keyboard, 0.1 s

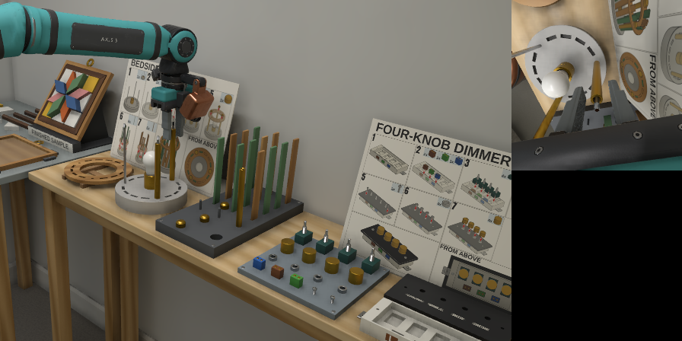R -177 454 1391, 0 100 0, 61 0 79, 32. Camera 619, 3 36 93, 100 -7 0

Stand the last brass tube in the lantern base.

> a1 r2
